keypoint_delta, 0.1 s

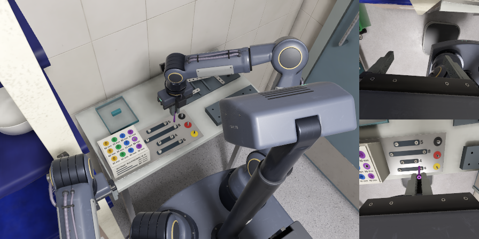R 18 912 625, 0 100 0, 85 0 53, 9. L -194 821 252, 0 100 0, 86 0 52, 110. Base. Camera 1944, 3 84 54, 100 -4 0

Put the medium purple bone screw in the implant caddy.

R439494469507500505492501496 L500500500 B500500500
